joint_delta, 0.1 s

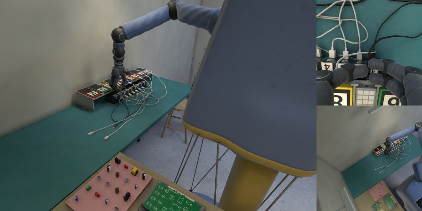R joints 99 35 -116 104 -66 1 69, 759 -173 106, 4 4 -100, 3 100 4, 0, tips 0 -13 159, 15 7 161, -15 10 160. Torso joints 752. Base. Camera -7 686 629, 40 -77 -49, -87 -49 5

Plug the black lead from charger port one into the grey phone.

R499499500498500501499500t500512492i500491495m500490494
